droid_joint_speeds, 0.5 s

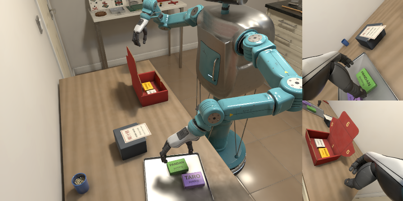R joints 46 60 -9 129 76 -96 21, 430 -291 201, 0 0 -100, 90 43 0, 27, tips 15 26 125, 21 68 126, 4 68 125. L joints 80 79 -76 94 79 -50 11, 533 467 87, 0 1 -100, -100 10 0, 85, tips 15 3 125, 21 -97 126, 4 -97 125. Torso joints 283. Base. Camera 763 948 769, -22 -75 -62, -94 33 -6

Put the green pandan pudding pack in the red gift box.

[0.00, 0.00, 0.00, 0.00, 0.00, 0.00, 0.00, 0.72, 0.000, 0.000, 0.000, 0.000, 0.000, 0.000, 0.000, 0.000, 0.000, -0.18, -0.02, -0.06, -0.06, 0.01, 0.29, -0.10, 0.11, 0.000, 0.000, 0.000, 0.000, 0.000, 0.000, 0.000, 0.003, 0.000, 0.000, 0.000, 0.000, 0.000]
